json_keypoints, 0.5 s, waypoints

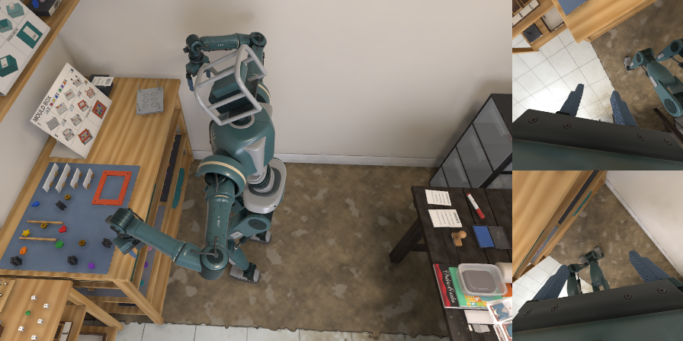R 331 -357 287, 1 1 -100, -39 -92 -1, 110. L 269 492 251, 0 0 -100, -51 -86 0, 50. Base. Camera -237 884 1402, 13 -57 -81, -97 -23 0
{"right": {"points": [329.7, -358.0, 406.7, 356.3, -297.3, 287.4, 305.6, -417.1, 286.1]}, "left": {"points": [269.9, 492.1, 371.2, 251.5, 462.4, 251.2, 287.3, 522.1, 251.2]}, "base": [0.0, 0.0, 0.000]}

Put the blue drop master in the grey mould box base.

{"right": {"points": [330.6, -357.3, 406.8, 356.1, -296.9, 287.2, 306.3, -416.9, 286.5]}, "left": {"points": [270.6, 492.4, 370.9, 252.0, 462.7, 251.0, 287.8, 522.3, 250.8]}, "base": [6.8, 30.9, -0.156]}
